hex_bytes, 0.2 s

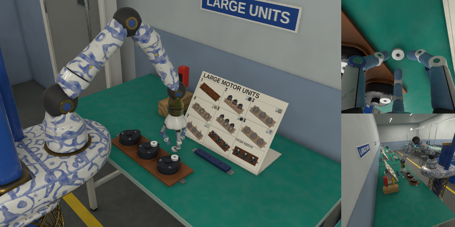R 25 834 1148, -1 100 0, 97 1 -25, 41, tips 0 -28 147, 25 14 146, -25 14 147. Base. Camera 871, 0 51 86, 100 -1 0

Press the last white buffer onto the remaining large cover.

805800841800800800B60800800800800800800800800800800800800
